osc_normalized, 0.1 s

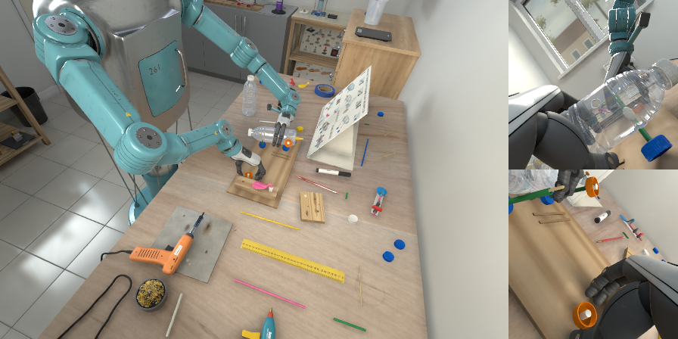R 469 -51 774, 0 0 -100, 97 24 0, 45, tips 15 17 125, 24 77 126, 6 77 125. L 517 126 806, -1 -63 -77, -19 76 -62, 28, tips 21 -22 124, 22 -69 125, 4 -62 123. Base. Camera 666 -668 1471, -19 67 -72, 94 34 7

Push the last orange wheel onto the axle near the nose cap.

[0.000, 0.000, 0.000, 0.000, 0.000, 0.000, 0.05, 0.000, 0.000, 0.000, 0.000, 0.000, 0.000, 0.000, 0.000, 0.000, 0.000, 0.000, 0.000, 0.000, 0.000, 0.000, 0.73, 0.000, 0.000, 0.000, 0.000, 0.000, 0.000, 0.000, 0.000, 0.000, 0.000, 0.000, 0.000]
